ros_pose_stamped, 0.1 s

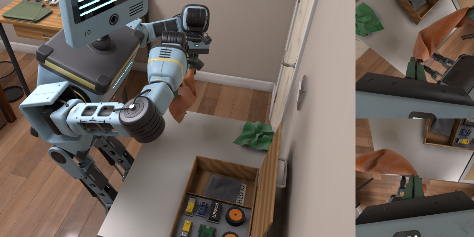R 357 -4 350, 0 0 -100, 34 -94 -1, 2. L 372 182 323, 5 -42 -91, -83 -52 19, 2. Base. Camera 642 -878 1096, -22 69 -69, 96 29 -2
right_pose: {position: {x: 0.3571, y: -0.0045, z: 0.3498}, orientation: {x: -0.985, y: -0.173, z: 0.002, w: 0.002}}
right_gripper: {position: 0.0024}
left_pose: {position: {x: 0.3723, y: 0.1815, z: 0.3230}, orientation: {x: 0.864, y: -0.455, z: 0.123, w: 0.176}}
left_gripper: {position: 0.0020}
base: {forward: 0.0000, left: 0.0000, turn_left: 0.000}

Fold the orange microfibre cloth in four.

right_pose: {position: {x: 0.3572, y: -0.0046, z: 0.3499}, orientation: {x: -0.985, y: -0.173, z: 0.002, w: 0.003}}
right_gripper: {position: 0.0000}
left_pose: {position: {x: 0.3683, y: 0.1874, z: 0.3344}, orientation: {x: 0.896, y: -0.417, z: 0.086, w: 0.128}}
left_gripper: {position: 0.0000}
